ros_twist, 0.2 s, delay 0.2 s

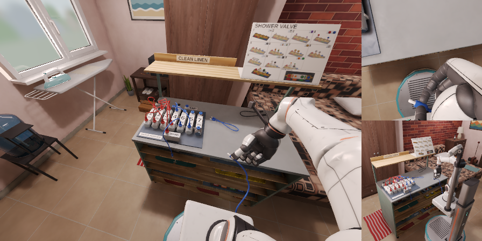R 337 16 1045, -50 62 -61, 47 -40 -79, 0, tips 25 52 154, 26 79 156, 9 64 89, -14 61 79, -32 60 72. Base. Head 14 43. Camera 20 176 1541, 71 17 -69, 23 -97 0

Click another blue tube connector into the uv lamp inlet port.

twist: {linear: {x: 0.055, y: 0.078, z: -0.112}, angular: {x: 0.08, y: 0.65, z: -0.91}}
gripper: {position: 0.000}
thumb: {thumb_x: 0.000, thumb_y: 0.000, thumb_z: 0.000}
index: {index_x: 0.000, index_y: 0.000, index_z: 0.000}
middle: {middle_x: 0.000, middle_y: 0.000, middle_z: 0.000}
ring: {ring_x: 0.000, ring_y: 0.000, ring_z: 0.000}
little: {little_x: 0.000, little_y: 0.000, little_z: 0.000}
cmd_vel: {linear: {x: 0.000, y: 0.000}, angular: {z: 0.00}}
head: {pan: 0.00, tilt: 0.00}
